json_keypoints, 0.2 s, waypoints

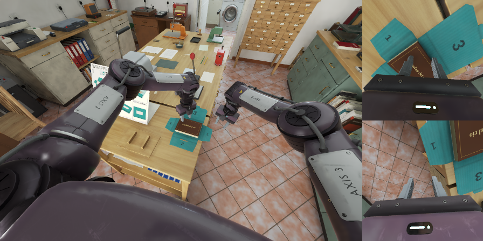R 637 -39 54, 0 11 -99, 26 96 11, 44. L 620 175 46, 3 0 -100, 77 -63 2, 44. Base. Head 20 52. Camera 130 27 668, 58 21 -79, 34 -94 0
{"right": {"points": [636.8, -51.7, 173.2, 628.9, -69.3, 50.5, 645.5, -8.1, 57.2]}, "left": {"points": [616.7, 174.9, 165.8, 645.1, 154.3, 46.6, 595.3, 195.2, 45.1]}, "base": [0.0, 0.0, 0.000], "head": [0.351, 0.899]}

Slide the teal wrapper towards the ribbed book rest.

{"right": {"points": [636.4, -51.3, 173.3, 628.4, -69.0, 50.7, 645.1, -7.8, 57.4]}, "left": {"points": [618.5, 180.8, 164.5, 648.6, 156.5, 46.4, 605.5, 204.3, 43.2]}, "base": [-0.1, 0.0, 0.000], "head": [0.349, 0.899]}
